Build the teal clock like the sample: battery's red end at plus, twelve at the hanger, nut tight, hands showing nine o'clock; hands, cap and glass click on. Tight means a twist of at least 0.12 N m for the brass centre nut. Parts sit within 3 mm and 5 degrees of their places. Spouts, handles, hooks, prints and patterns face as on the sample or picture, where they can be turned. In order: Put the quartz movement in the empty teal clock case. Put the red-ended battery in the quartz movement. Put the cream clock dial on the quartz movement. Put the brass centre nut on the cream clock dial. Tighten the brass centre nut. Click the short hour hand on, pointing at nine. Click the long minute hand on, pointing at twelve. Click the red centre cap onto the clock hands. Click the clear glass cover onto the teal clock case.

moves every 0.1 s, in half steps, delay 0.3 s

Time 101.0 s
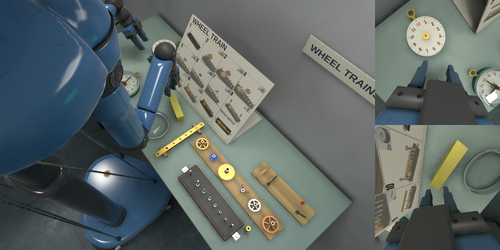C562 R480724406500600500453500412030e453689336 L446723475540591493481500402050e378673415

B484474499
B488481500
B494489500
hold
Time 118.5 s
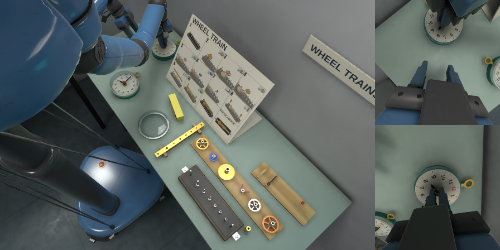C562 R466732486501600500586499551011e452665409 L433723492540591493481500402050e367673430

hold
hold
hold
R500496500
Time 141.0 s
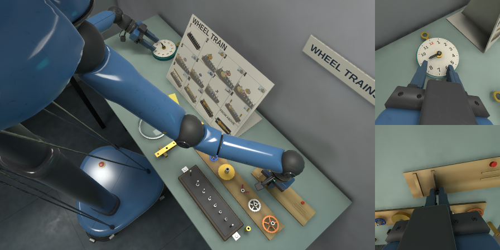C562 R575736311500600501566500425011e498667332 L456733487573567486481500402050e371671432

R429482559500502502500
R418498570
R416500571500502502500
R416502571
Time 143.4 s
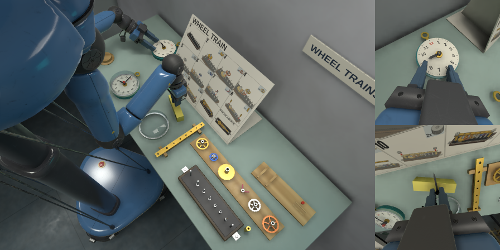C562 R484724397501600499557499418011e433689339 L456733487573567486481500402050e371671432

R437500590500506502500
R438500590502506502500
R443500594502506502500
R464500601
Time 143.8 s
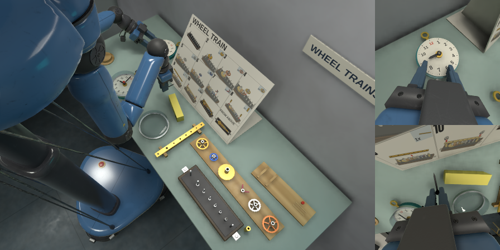C562 R470724415500600499553499415011e440689346 L456733487573567486481500402050e371671432

R489500606500504500500
R507500610
R517498609500502500500
R521498608502504502500
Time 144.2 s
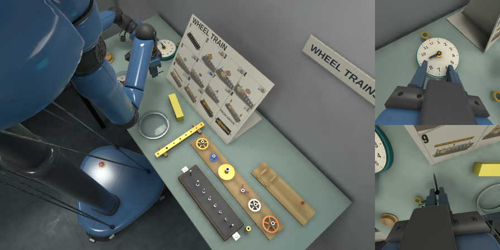C562 R458724435500600500550500414011e443688361 L456733487573567486481500402050e371671432

R523498606
R523498604502502500500
R520498600
R519502586502502500500
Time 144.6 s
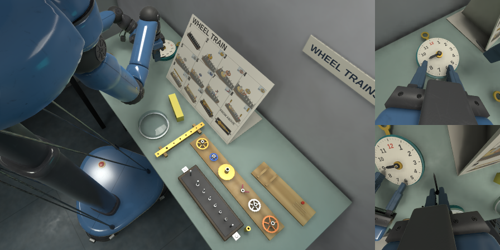C562 R461724462499600499547500412011e448680388 L456733487573567486481500402050e371671432

R514506567
R509512537502502500500
R504516514
R502512502
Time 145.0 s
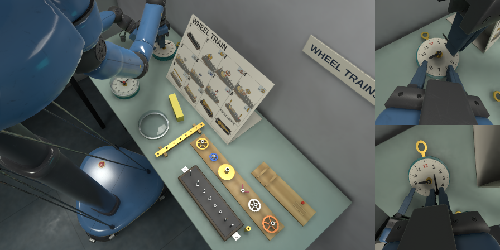C562 R465724480500600500546500411011e451671402 L456733487573567486481500402050e371671432

hold
hold
hold
hold
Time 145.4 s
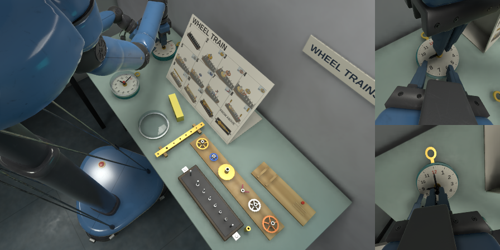C562 R466727485500600500546500411011e452667406 L456733487573566486481500402050e371671432

R500506502498498500500
R500512504500496500500
R502514504
R502514500
R500510500
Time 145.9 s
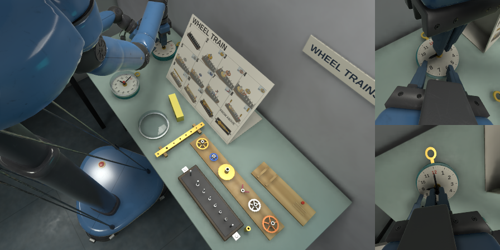C562 R466727485500600500546500411011e452667406 L456733487573566486481500402050e371671432

R500506502
hold
hold
R500504502
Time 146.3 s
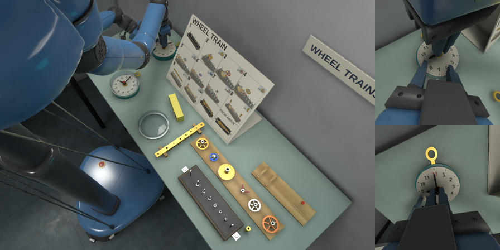C562 R466730485500600500547501412011e452667407 L456733487573566486481500402050e371671432

R498504502
R498504500
R500504498
R502504498498500500500
hold
R502504500
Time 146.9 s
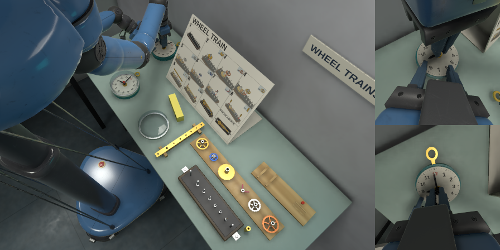C562 R466730485500600501547501412011e452667407 L456733487573567486481500402050e371671432

R502504502
R502508500
R502512500
hold
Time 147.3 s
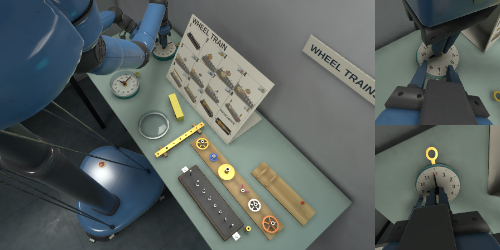C562 R466730485500600500547500412011e452666407 L456733487573566486481500402050e371671432

hold
hold
R502508500
R502504500
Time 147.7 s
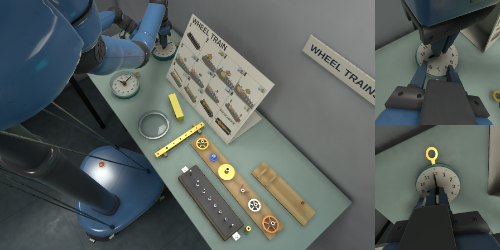C562 R466730485500600500547500412011e452666407 L456733487573567486481500402050e371671432

R502502500
R500500500
hold
R500502500
R500504502
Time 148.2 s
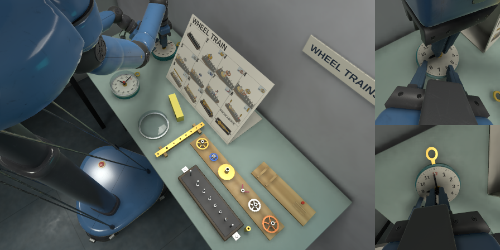C562 R466730485500600500547500412011e452666407 L456733487573566486481500402050e371671432

hold
hold
R498504500
R498504498
hold
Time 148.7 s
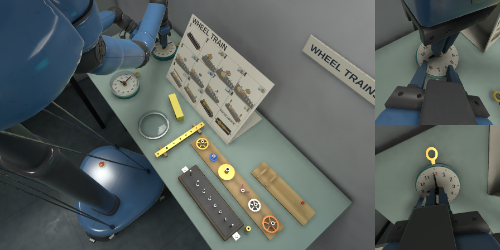C562 R466730485500600500547500412011e452666407 L456733487573567486481500402050e371671432

R501504496
hold
R504504500
hold
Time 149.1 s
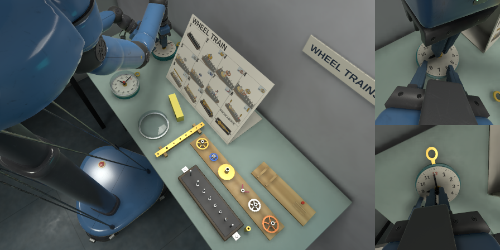C562 R466730485500600500547500412011e452667407 L456733487573567486481500402050e371671432

R504500503
R502500504
hold
R500500504
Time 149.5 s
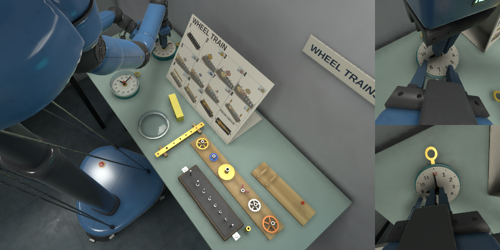C562 R466731485499600500547500412011e452666407 L456733487573566486481500402050e371671432

R500504504
R500506502
R502506500
hold
hold
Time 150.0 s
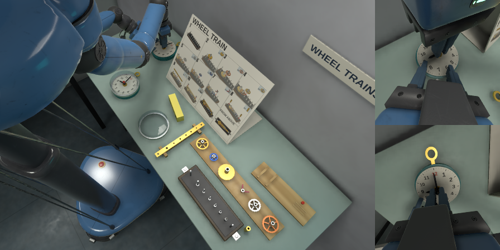C562 R466731485500600499547500412011e452666407 L456733487573567486481500402050e371671432

R500512500
R500518500
R502522502
R502528502
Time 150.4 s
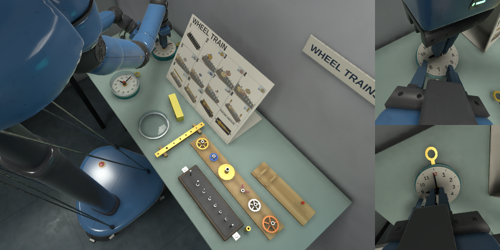C562 R466731485500600500547500412011e452666407 L456733487573567486481500402050e371671432

hold
hold
hold
hold
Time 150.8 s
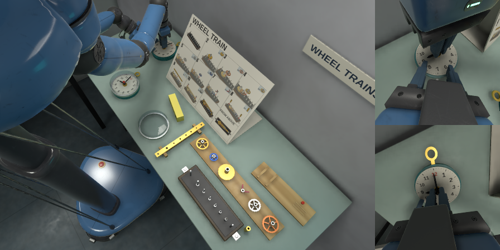C562 R466732485500600500547500412011e452665408 L456733486573567486481501402050e371671432

R500518500
R500510500
R500504500
R500498500
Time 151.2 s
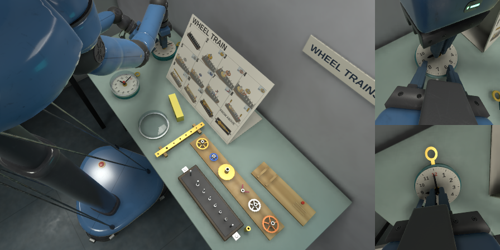C562 R466732485500600500547500412011e452665408 L456733486573567486481501402050e371671432

hold
hold
hold
hold
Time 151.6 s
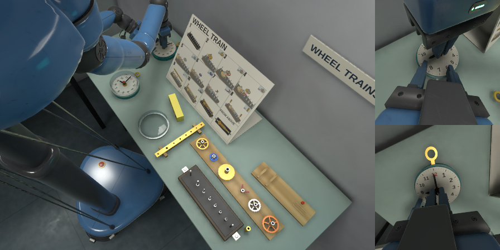C562 R466732485500600500547500412011e452666407 L456733487573566486481500402050e371671432

R500500502500500500519
hold
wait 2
R502502500
hold
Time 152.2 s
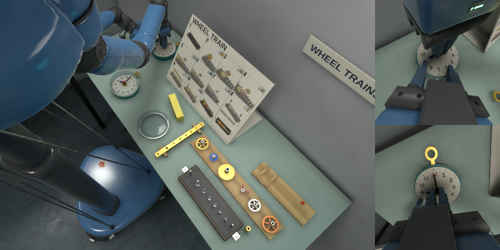C562 R466732485500600500547500412016e452666407 L456733487573567486481500402050e371671432

hold
hold
R500488500 L500492500
R498474496 L498476496500500502500
R495466472500498500500 L490452485501500510500
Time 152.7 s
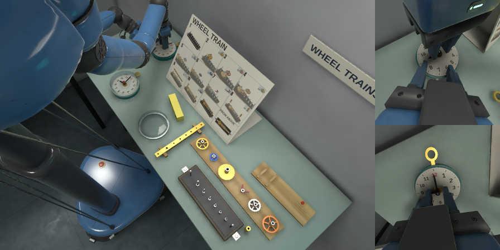C562 R466732485500600500547500412030e452666407 L456733487573566486481500402050e371671432

R491466443500494500500 L474444467502500518500
R490476415500492500500 L453460443504500520500
R492490398500492500500 L438486421505500522500
R497500392500492500500 L431500412505500524500
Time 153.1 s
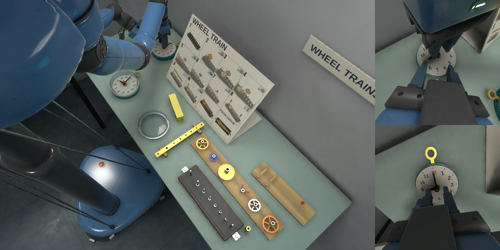C562 R466727483500600500548500412030e451669404 L455728486571569486481500402050e369673429

R503500393500490500500 L429502414505500524500
R507500392498490500500 L431504416503500524500
R509502394498492500500 L434504419503502522500
R509502396498492500500 L443504430502502518500
